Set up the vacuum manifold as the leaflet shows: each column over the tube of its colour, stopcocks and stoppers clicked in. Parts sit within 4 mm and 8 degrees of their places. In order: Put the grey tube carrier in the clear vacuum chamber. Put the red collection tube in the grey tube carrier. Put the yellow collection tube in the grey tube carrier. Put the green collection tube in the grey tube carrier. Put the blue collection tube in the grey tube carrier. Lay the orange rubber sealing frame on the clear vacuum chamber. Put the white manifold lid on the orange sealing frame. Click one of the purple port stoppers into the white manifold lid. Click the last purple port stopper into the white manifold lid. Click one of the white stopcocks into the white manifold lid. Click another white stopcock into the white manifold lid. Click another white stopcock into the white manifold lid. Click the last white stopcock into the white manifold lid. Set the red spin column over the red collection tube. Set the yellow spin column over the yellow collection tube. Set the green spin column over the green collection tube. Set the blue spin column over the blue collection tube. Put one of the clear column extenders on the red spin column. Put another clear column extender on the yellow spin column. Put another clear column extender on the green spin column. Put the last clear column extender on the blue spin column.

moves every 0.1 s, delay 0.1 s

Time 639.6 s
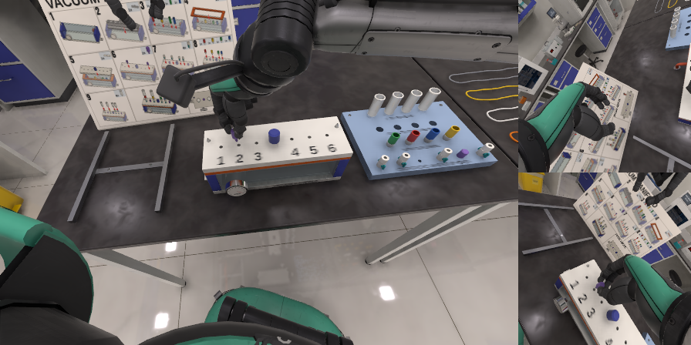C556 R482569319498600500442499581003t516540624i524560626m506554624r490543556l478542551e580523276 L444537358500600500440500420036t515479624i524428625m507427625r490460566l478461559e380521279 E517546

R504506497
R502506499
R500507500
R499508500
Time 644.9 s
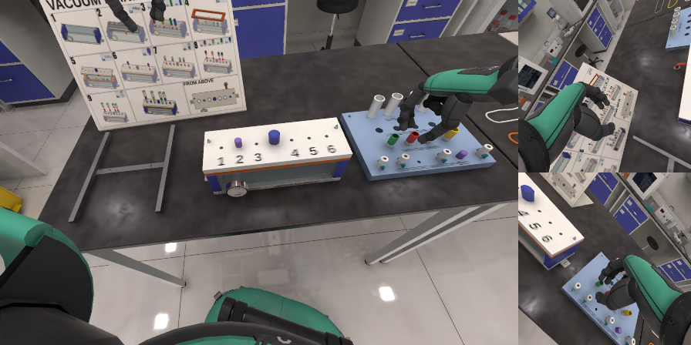C555 R567575321499600501464498593023t515528625i524565626m506566626r490540566l479539560e620531227 L444538358500600500439500420036t515479624i524428625m507427625r490460566l478461559e380521279 E517546

R557516502499505499500e503501482
R556516502499504499500e502502486
R553517502499504500500
R542519501500503500500
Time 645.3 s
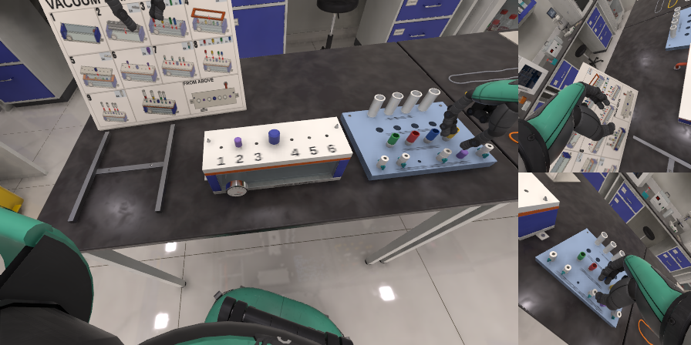C555 R590582322500600500470500595023t515528625i524565626m506566626r490540566l479539560e621532219 L444538358500600500440500420036t515479624i524428625m507427625r490460566l478461559e380521279 E517546

R527520500500502499500
R513520500500501499500
R504520500
R500516500
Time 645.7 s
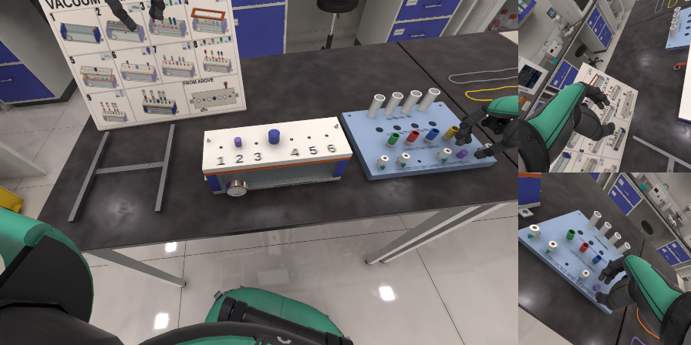C555 R600590322500600500472500596023t515528625i524565626m506566626r490540566l479539560e622534217 L444538358500600500440500420036t515479624i524428625m507427625r490460566l478461559e380521279 E517546

hold
hold
hold
R500500500t500503500i500497500m500497500
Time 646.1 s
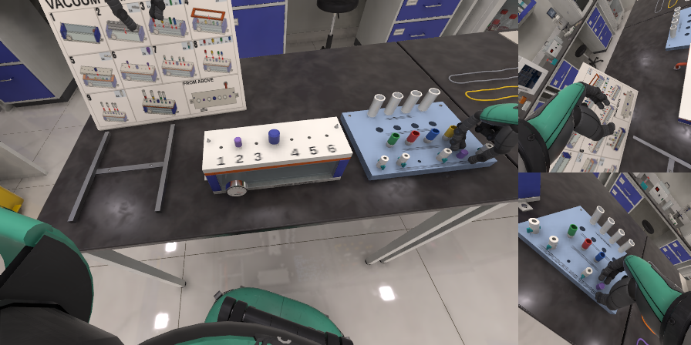C555 R600593322500600500472500596023t515528625i524565626m506566626r490540566l479539560e622535217 L444538358500600500440500420036t515479624i524428625m507427625r490460566l478461559e380521279 E517546

Rt500506500i500494500m500494500
R500500500i500494500
Rt500505500i500494500m500494500
Rt500505500i500494500m500494500
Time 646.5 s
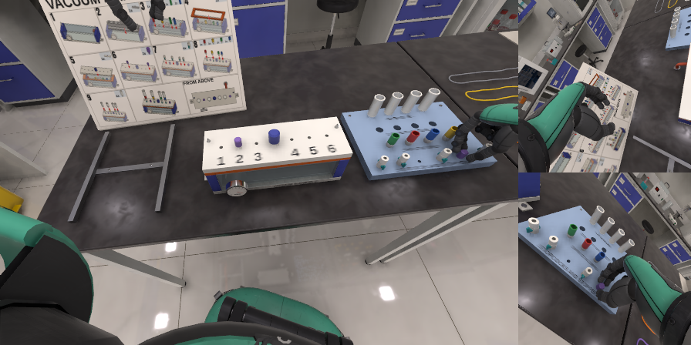C555 R600593322500600500473500596012t515533625i524560626m506560626r490540566l479539560e622535217 L444538358500600500440500420036t515479624i524428625m507427625r490460566l478461559e380521279 E517546

Rt500505500i500494500m500494500
Rt500500499i500499499m500494499
Rt501506498i499495498m500498498
Rt502515495i498492497m500495497r500501498l500501498
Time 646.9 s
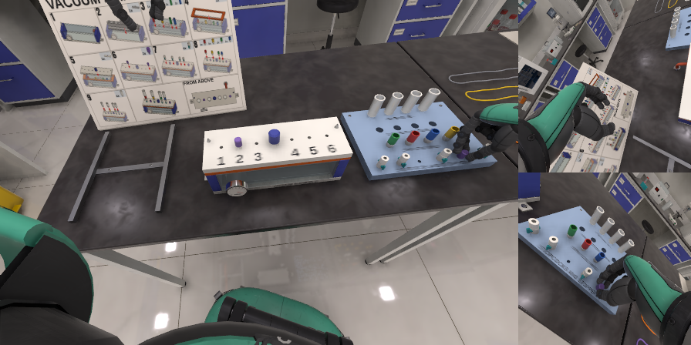C555 R600593322500600500472500596007t514534625i524557626m506555626r490540566l479539560e622535217 L444538358500600500440500420036t515479624i524428625m507427625r490460566l478461559e380521279 E517546

Rt502519494i498491497m500495497r500500497l501500497
R500498500i498491497m500494497r500500497l501501497
R500492500r500500497l501501497
R498484500m499493497r500500497
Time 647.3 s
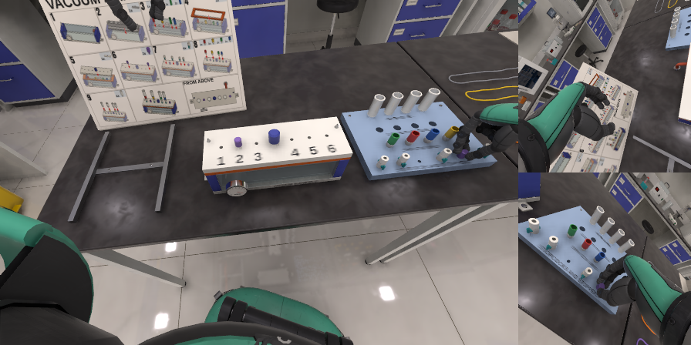C555 R600593322500600500472500596004t514537624i525556626m507555625r490540563l479540557e622535217 L444538358500600500440500420036t515479624i524428625m507427625r490460566l478461559e380521279 E517546

R491475500r500500497l500500498
R482470500
R469468501r500500497l500500498
R457469501
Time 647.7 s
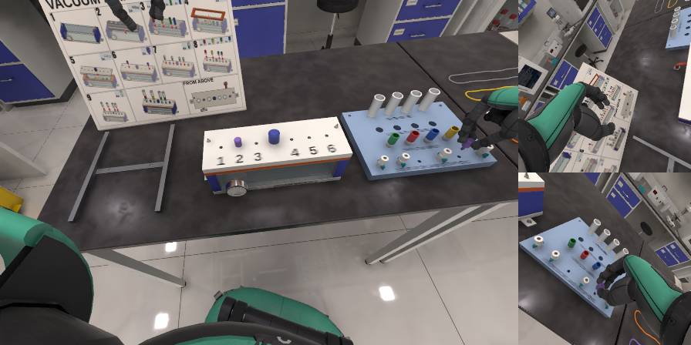C555 R595583322500600500473500596004t514537624i525557626m506555625r490540560l479540554e622533217 L444538358500600500440500420036t515479624i524428625m507427625r490460566l478461559e380521279 E517546

R450472501500500501500i497489496r500501498l500501498e498490515
R447475501501500501500t503519493i497488495m500493496
R447479501t503521492i497487495m500492496r499501499l500501499
R445482501m500491496r499501499l500501499
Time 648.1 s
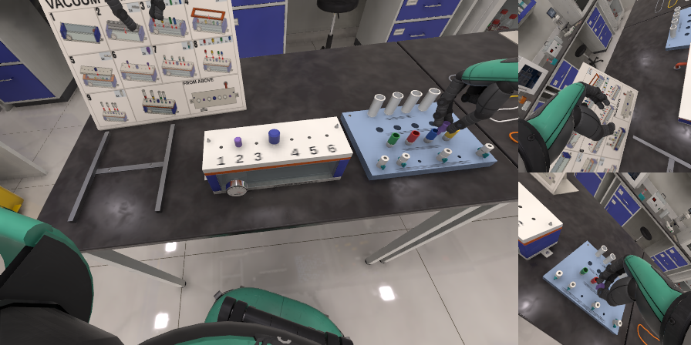C555 R575572322499600501472499596003t514537624i525556626m506554625r491541557l478541552e621530223 L444538358500600500440500420036t515479624i524428625m507427625r490460566l478461559e380521279 E517546

R445483501t504522491i496487495
R444485501501500501500t504521492r500501499e489490532
R443488501e487488533
R443492501t504517493i496487495m499493496r500501499
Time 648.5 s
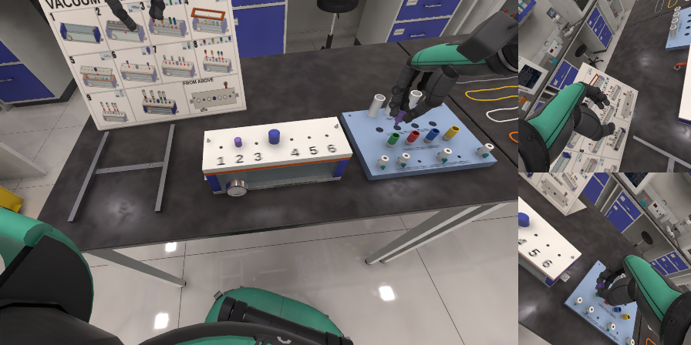C555 R553566323499600501473498596002t514538624i525557626m506554625r490542556l478542551e618527234 L444538358500600500440500420036t515479624i524428625m507427625r490460566l478461559e380521279 E517546

R443497501t503514495i497488496m500495497
R446503501501500501500
R459512501r500501500
R475518500e488501517
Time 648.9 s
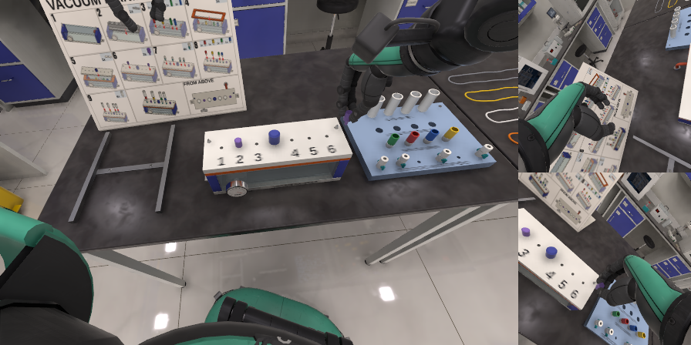C555 R530566323498600502472498596003t515537624i525557626m506554625r490543556l478542551e610524250 L444538358500600500440500420036t515479624i524428625m507427625r490460566l478461559e380521279 E517546

R489514499t503516494i496488495e494501508
Rt503515495
hold
hold
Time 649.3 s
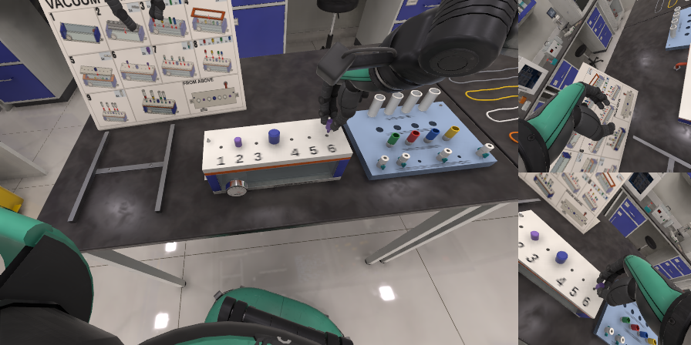C555 R526570323498600502473497596003t515537624i525557626m507554625r490543556l478542551e607525254 L444538358500600500440500420036t515479624i524428625m507427625r490460566l478461559e380521279 E517546

R501502500501500502500
R501504500502500503500
R501506500
R501506500
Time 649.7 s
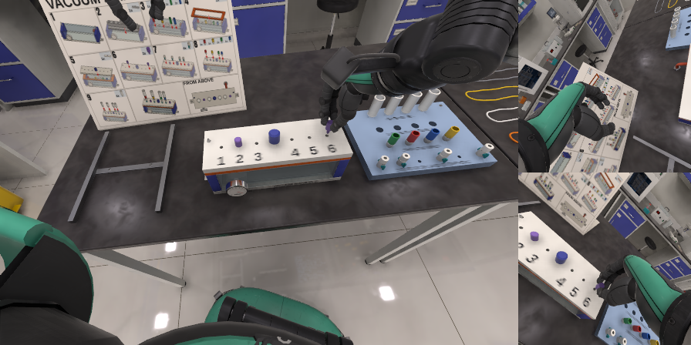C555 R526571323495600504473495596003t515537624i525557626m507554625r490543556l478542551e608526253 L444538358500600500440500420036t515479624i524428625m507427625r490460566l478461559e380521279 E517546

R500507500
R500508500m499496498
hold
R500502500
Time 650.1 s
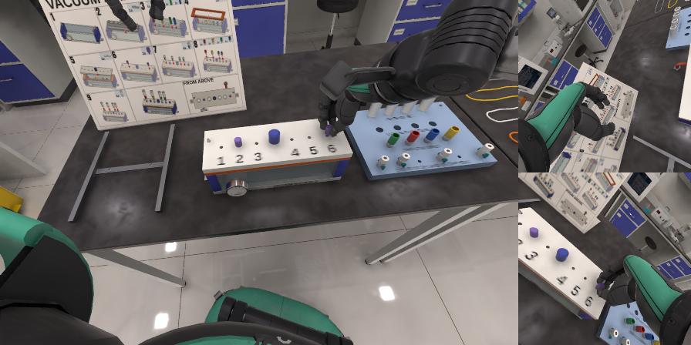C555 R526574323495600504473495596003t515537624i524557626m506554625r490543556l478542551e608527253 L444538358500600500440500420036t515479624i524428625m507427625r490460566l478461559e380521279 E517546

hold
hold
R500505500
R500511499 L500500500
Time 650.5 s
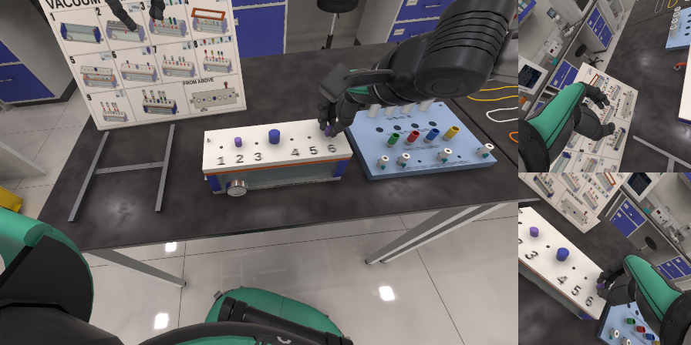C555 R526574323495600504473495596003t515537624i524557626m506554625r490543556l478542551e608527253 L444538358500600500440500420036t515479624i524428625m507427625r490460566l478461559e380521279 E517546

R501514499t503516494i497487495
R501517499t503519493i497486494m500495498
R501517500t503521492i497487495m500492496
hold
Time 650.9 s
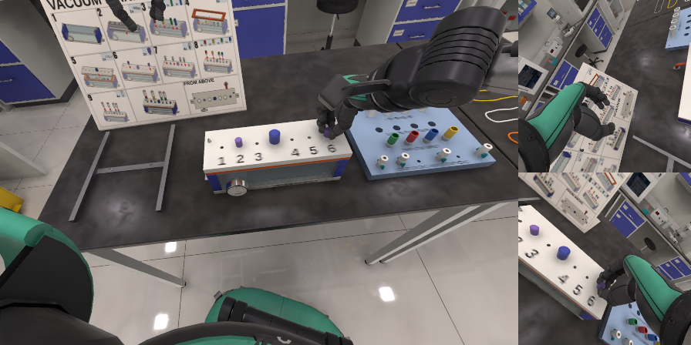C555 R526576324495600505473493596002t514538624i525556626m506553624r490543556l478542551e608529253 L444538358500600500439500420036t515479624i524428625m507427625r490460566l478461559e380521279 E517546

hold
R500510500
R500506500
R500501500
R500498500
